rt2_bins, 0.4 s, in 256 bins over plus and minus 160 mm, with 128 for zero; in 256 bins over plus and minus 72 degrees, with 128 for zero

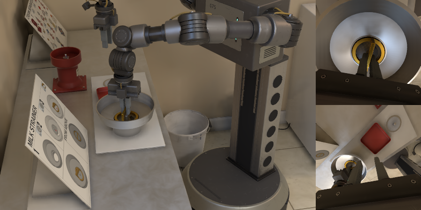R 570 -171 285, 0 0 -100, -81 -58 0, 32. L 621 14 91, 0 0 -100, -65 76 0, 8. Base. Camera 1366 1264 1006, -49 -69 -53, -81 59 -2

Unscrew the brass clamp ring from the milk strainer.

0 128 128 128 128 128 128 182 129 128 131 128 128 160 182 128 128 128
